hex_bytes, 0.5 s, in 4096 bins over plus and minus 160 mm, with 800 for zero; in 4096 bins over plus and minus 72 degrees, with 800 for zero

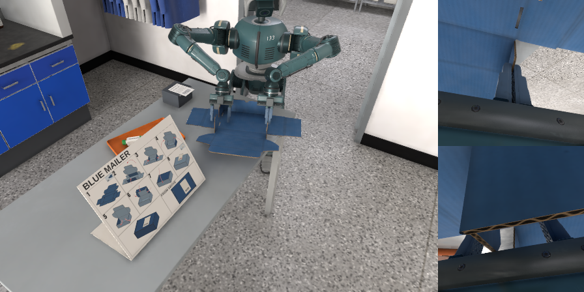R 3 946 1290, -8 87 -48, 99 0 -16, 70. L 220 886 1191, -6 93 -37, 98 -1 -19, 2. Base. Camera 964, 0 66 76, 100 0 0

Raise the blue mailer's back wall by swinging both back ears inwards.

8008008008008008005C994C7DA7D77E961B7ECFFF800800800
